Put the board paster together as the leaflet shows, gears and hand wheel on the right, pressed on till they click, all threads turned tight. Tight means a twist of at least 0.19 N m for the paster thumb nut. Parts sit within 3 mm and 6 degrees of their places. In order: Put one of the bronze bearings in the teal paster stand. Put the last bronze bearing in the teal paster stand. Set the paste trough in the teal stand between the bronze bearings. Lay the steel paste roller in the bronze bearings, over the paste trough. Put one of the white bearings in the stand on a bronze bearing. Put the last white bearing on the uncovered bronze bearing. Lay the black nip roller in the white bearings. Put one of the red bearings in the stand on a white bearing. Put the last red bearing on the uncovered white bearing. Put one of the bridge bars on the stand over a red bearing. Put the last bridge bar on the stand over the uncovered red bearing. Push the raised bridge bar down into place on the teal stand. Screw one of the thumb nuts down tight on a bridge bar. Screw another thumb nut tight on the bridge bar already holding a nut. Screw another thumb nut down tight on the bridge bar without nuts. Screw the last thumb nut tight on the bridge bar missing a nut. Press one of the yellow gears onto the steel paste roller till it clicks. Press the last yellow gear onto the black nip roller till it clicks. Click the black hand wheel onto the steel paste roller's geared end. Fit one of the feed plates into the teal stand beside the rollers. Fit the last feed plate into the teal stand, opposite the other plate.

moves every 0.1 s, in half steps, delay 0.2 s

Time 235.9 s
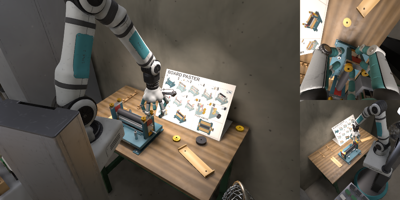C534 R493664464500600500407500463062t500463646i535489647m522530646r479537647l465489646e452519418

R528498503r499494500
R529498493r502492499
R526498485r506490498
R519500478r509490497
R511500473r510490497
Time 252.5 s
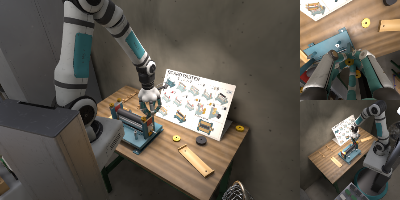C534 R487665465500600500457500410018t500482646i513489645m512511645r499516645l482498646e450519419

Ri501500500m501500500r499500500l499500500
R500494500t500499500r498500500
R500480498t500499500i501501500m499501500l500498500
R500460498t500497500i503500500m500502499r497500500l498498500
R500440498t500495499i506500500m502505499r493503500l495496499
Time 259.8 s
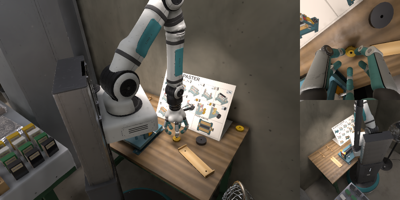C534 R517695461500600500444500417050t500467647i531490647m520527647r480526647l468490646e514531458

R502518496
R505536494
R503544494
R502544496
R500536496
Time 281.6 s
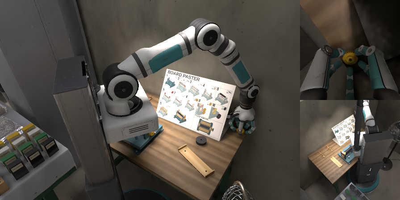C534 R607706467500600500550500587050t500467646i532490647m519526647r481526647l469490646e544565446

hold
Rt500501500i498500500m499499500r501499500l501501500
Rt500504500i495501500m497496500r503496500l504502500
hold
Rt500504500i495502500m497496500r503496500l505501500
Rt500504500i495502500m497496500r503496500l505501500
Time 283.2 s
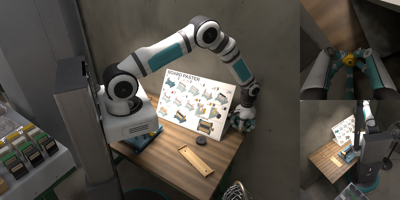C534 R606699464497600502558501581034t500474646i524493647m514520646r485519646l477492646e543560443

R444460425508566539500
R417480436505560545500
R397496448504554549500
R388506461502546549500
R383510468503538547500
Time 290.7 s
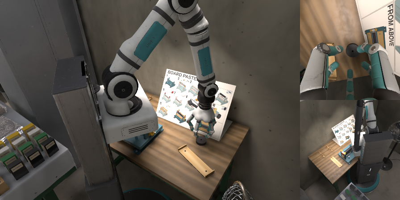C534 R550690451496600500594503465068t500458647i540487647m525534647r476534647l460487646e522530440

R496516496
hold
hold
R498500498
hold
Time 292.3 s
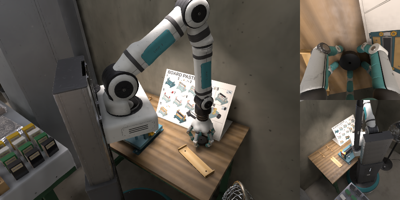C534 R550707452500600500594500465068t500458647i540487647m525534647r476534647l460487646e533544445

hold
Rt500502500i498500500m499498500r501499500l501501500
Rt500506500i495501500m497496500r503496500l504502500
Rm497496500
Rt500506500i495502500m497496500r503496500l504501500
Rt500506500i495502500m497496500r503496500l505501500
Rt500506500i495502500m497496500r503496500
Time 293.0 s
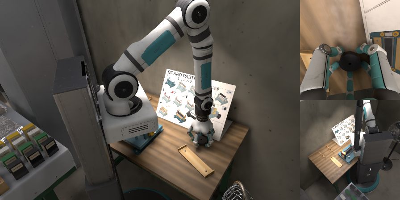C534 R550707452500600500594500465059t500463647i536488647m522530647r478530647l464489646e533544445

Rt500503500i495502500m497496500r503496500l504501500
Rt500500499i495502500m499500500r499500500l504501500
Ri495502500l504502500
R498496498t500503499i498501499m498497499r502497499l501500500
R496476496t500510497i491503496m493489495r508489495l509503496
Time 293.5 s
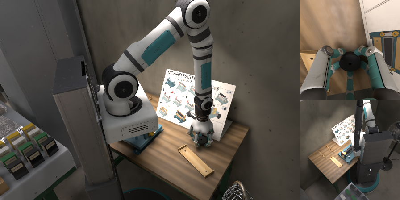C534 R550707452500600500594500465053t500466647i530490647m520528647r480528647l468490647e533544445

R489454489499502506500t500515494i482506491m488482491r513483491l518506491
R462452465496508518500t500518492i477507488m485479488r515479488l523507488
R432460440492514531500i478508489m486480489r514480490l522507490
R415464430491520541500
R407464433491522547500i479508489
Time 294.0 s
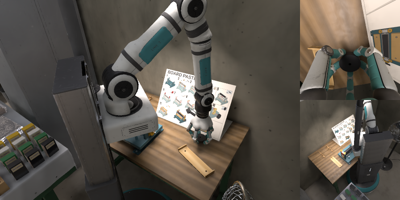C534 R546700448494600498593505463049t500469646i528490646m519526646r481528646l470491646e529538442

R400462446496526556500r513479490
R396462460501530563500
R406470481511534566500
R421480503518536567500
R442492517527536565500
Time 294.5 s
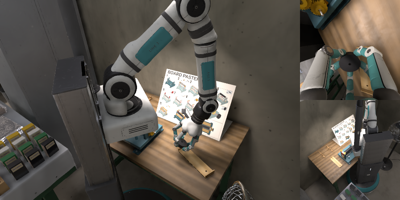C534 R519689433449586501570543443049t500469646i528490646m519526646r481527646l470490646e530536429

R461504526531538562500
R477514528536538556500
R485518528538536551500
R482520532533532542500i480509489m486481489r512479489l522506489
R478520534526524533500
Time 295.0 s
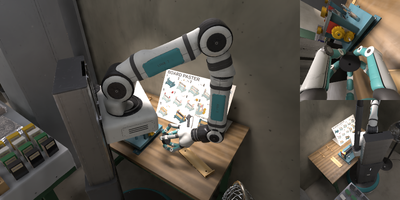C534 R504687439417538541511583446049t500469646i528490646m519526646r481527646l470490646e546562413

R474512531516514520500
R471504525507506509500
R478500514
R489500507502500502500
R496498502
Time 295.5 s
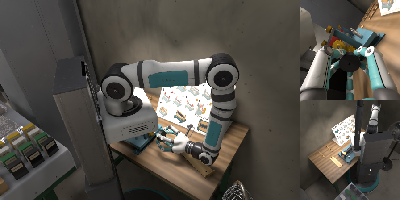C534 R498690448421505561479591465049t500469646i528491646m518526646r480527646l470490646e552585409

hold
hold
hold
R489498507i481508491r512478489
R482498516502500502500
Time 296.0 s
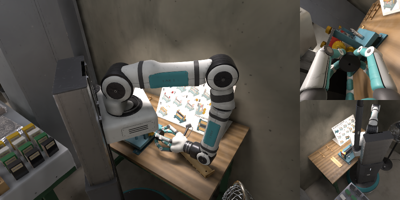C534 R497690449421503561478591466049t500469646i528491646m518526646r480527646l470490646e552586409

R482500516
R486500513502500502500
R491498505
hold
hold
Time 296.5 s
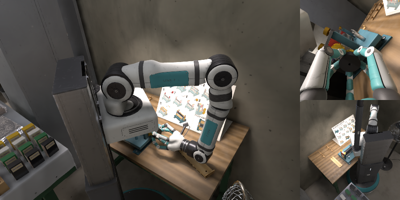C534 R493690452421501561476591467049t500469646i528491646m518526646r480527646l470490646e552588413

R492498503t500523489i474510485m483474484r517473483l529509484
R485498508t500524488i472511484m482473483r518471482l530509483
R483498510t500524488
R485498510l531509482
R483498510
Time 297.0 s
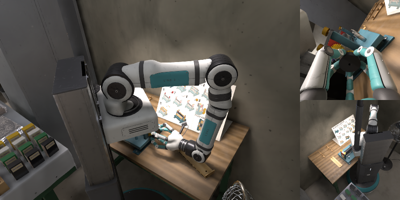C534 R492690453421501561476591467048t500469646i528491646m518526646r480527646l470490646e552588414

R481498512
R479498512i471509482m481472482r520472482l530510483
hold
R481498512
hold
hold
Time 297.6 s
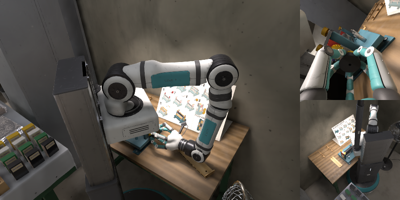C534 R491690454421501561476591467048t500470646i527491645m518526646r481527646l470491645e553588415

R487498505
R496498500
R503498494
R507498491
R507498493
R505498494
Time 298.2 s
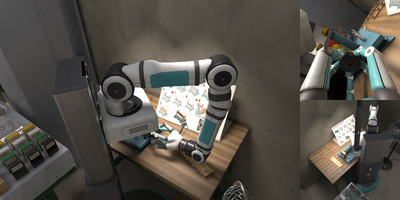C534 R492690453421501561476591467048t500470646i528491645m518526646r481528646l470491646e552588414

hold
hold
R498498500
R494498503
R491498505
R494498503i471511483m480473481l530508483
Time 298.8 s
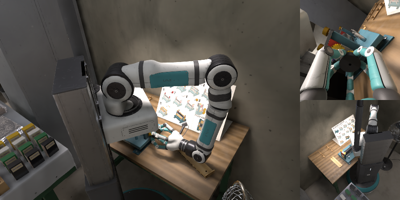C534 R492690453421501561476591467048t500470646i527491645m518526646r481528646l470491646e552588414

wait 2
Rt500512496i484506493m489485493r510484493l516504494
Rt500499500i499500500m500499500r501500500l500501500
Ri500499500m501500500r500501500l499500500
R498498498i500500499
R514498485498500498500t500500499i500500499m500500499r500500499
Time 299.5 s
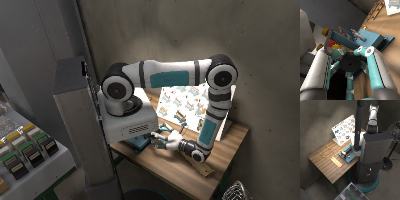C534 R492690453421501561476591467052t500468646i529490646m520528647r480530647l468491646e552588414

R533494476496500496500t500499500i500500499l500499500
R555472476493500489500t500495500i504499500m502503500r497502500l496498500
R566444487490500485500t500493501i508498501m503504500r496503500l494497500
R564418501486500482500m503504500r497502500
R557404513486500482500m502502500
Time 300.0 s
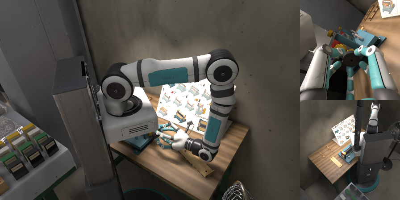C534 R503684449421510561483591462060t500463646i533489646m522531647r478532647l465489646e550576411

R546400517488502482500
R534406520490502485500t500499500
R514436520495502491500
R494472517
R489492511504500502500
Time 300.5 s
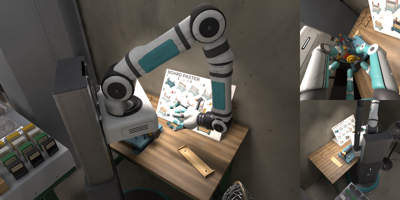C534 R514661453425528560496588453064t500460647i537488647m523533647r477533647l462488646e539547416

R493498505
R496500502502500502500
hold
hold
hold
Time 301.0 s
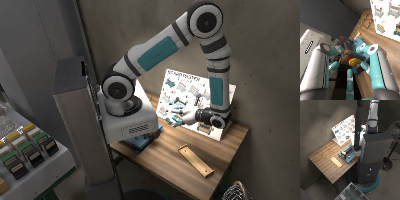C534 R512660456425526560494589454065t500460647i537488647m523533647r477533647l462488646e537544418

B496496500
B489488500
Ri501500500 B482479500
B475472500
B469466500
B465462500
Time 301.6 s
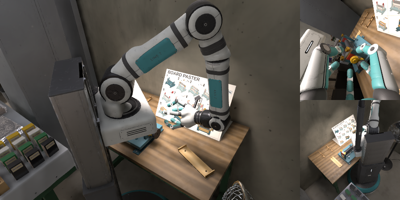C534 R510660450424526560494588454065t500460647i538488647m523533647r477533647l462488646e535544412

B464460500
B465460500
B467463500
R500500500 B471467500
B476473500
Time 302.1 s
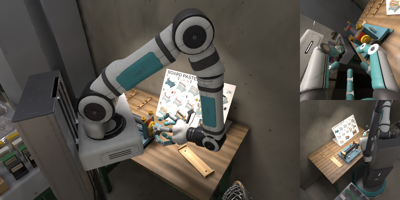C534 R497660422425526560494589454065t500460647i538488647m523533647r477533647l462488646e521544382

B483481500
B491490500
hold
hold
hold
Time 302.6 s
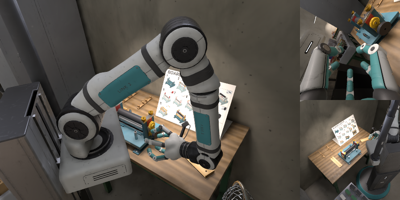C534 R490660408425526560494589454065t500460647i538488647m523533647r477533647l462488646e516544371

hold
hold
hold
hold
hold
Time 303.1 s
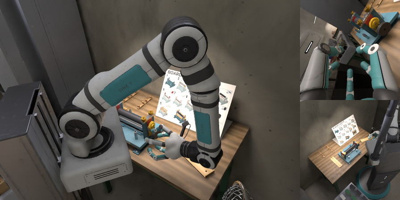C534 R491660409425526560494589454065t500460647i538488647m523533647r477533647l462488646e516544371

Rt500508503i512496502m497495502r503495502l488496502
Rt500510502i513496502l487496502
Rt500514499i513496502l487496502
Rt500524489i513495500m497495501r503495501l487496500
Rt500523488i513495500m496495501r504495501l487496500
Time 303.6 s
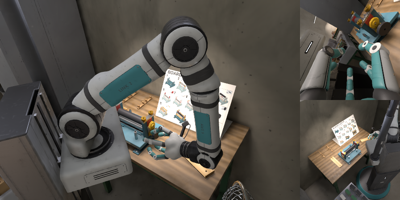C534 R491660409425526560494589454052t500470648i550484649m521529649r479529648l450484648e516544371

Rt500520489i513495499m495494500r504494500l487495499
Rt500516491i513496499m494493499r505493499l487495499
Rt500514492i512497499m494492498r506492498l489496499
Rt500513491i509497499m495493498r506492498l492498500
Rt500513490i507498499m497495498r504495498l494498499
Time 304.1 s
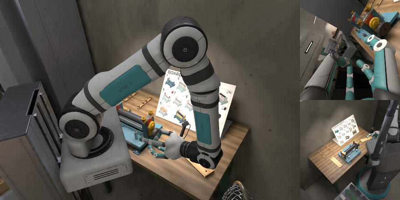C534 R491660409425526560494589454019t500500633i567478648m515521649r484521649l433478648e516544371

Rt500513484i506498499l494498500
Rt500514483i505498499l495498499
R500498498t500513481i506498500l494498500
R508490499501496492500t500508485l495498499
R514482504504488484500t500504491i503499500
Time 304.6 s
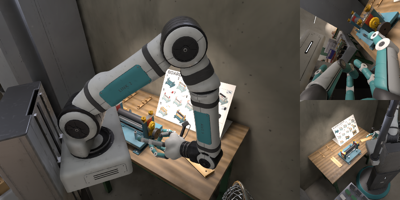C534 R491660409425526560494589454024t500522612i578475647m511515647r489515646l423475647e516544371

R507478525509476477500
R496476550516466470500l499500500
R491472563520458466500
R486472567520452466500
R482474566522450466500
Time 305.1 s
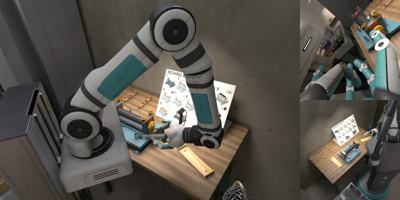C534 R492654418419539543526591467028t500528600i582473647m511515647r489515646l418473647e507534384

R480476568526450469500
R476478570526448471500
R470480569527446473500
R468484571527444475500
R465488573529444475500
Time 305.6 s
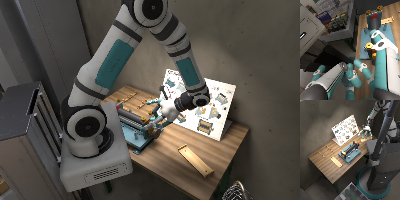C534 R486649435419556516557582505028t500528600i582473647m511515647r489515646l418473647e494527399

R463494574529442477500
R459498576529440477500
R457502578529438477500
R453506579531438479500
R448510585531436479500
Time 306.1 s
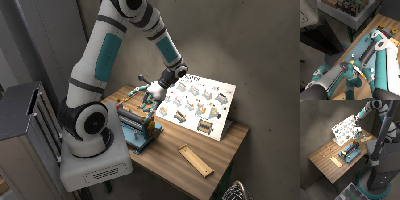C534 R477648456433573489555559559028t500528600i582473647m511515647r489515646l418473647e479523412

R444514588531434479500
R437516591531432479500
R431520593530432481500
R425520590530434483500
R422520586528436485500
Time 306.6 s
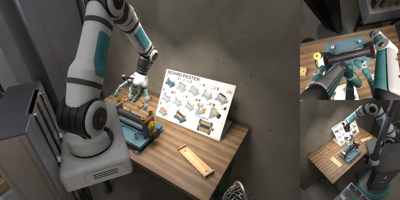C534 R462653480460589477511529595028t500528600i582473647m511515647r489515646l418473647e463525425

R416518581528440485500
R412518578528442487500
R409516574525444489500
R407518572525446489500
R410530568523448489500
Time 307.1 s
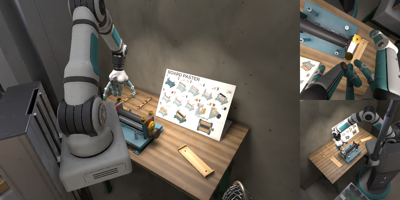C534 R439659505485598485456507589028t500528600i582473647m511515647r489515646l418473647e447531435

R418548561519452488500
R441576543513464489500
R465600526509478493500
R487608511
R500600500
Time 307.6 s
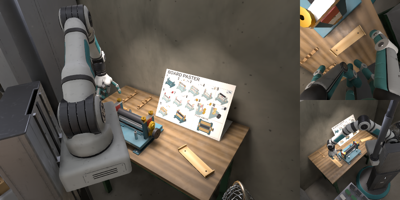C534 R418674521500600498422501563028t500528600i582473647m511515647r489515646l418473647e431542444

R504572496
R504542496502500500500
R502520496
R502510496
hold
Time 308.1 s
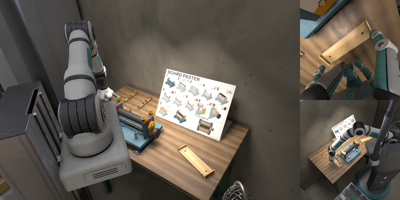C534 R417695522500600500421501561028t500528600i582473647m511515647r489515646l418473647e429557453

hold
R500498498
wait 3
R502498498
hold
R502498498
hold
hold
R502514502
R503530506
R502540504
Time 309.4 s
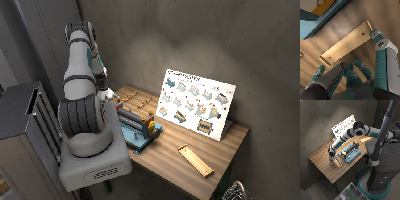C534 R418695522500600500421500561028t500528600i582473647m511515647r489515646l418473647e429558453

R500540500
R500530498
R500518498
R500506500
hold
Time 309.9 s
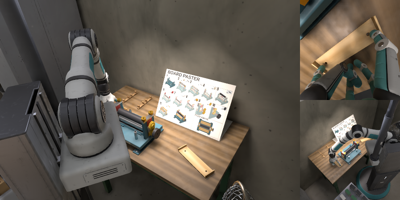C534 R418705523500600499421501561028t500528600i582473647m511515647r489515646l418473647e429566456

hold
hold
Ri515495493l487496494
hold
Ri513496494l488496495
Ri513497493l488497494
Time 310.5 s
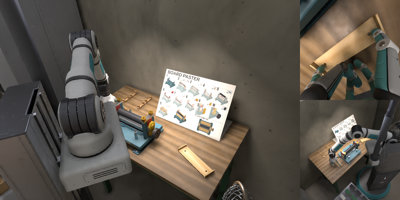C534 R418706524500600500421500561028t500528600i588471645m511515647r489515646l413472645e429567456

Ri517497490l484498492
Ri519499489l481499490
Ri519500489l481500490
Ri520502489l480502490
Ri520502489l480502490
hold
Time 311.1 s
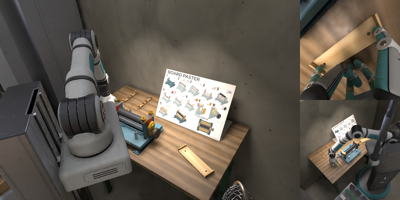C534 R418706524500600500421500561028t500528600i588471644m511515647r489515646l413471645e429567456

hold
R500474498
R500444498
R500420498
R502410496
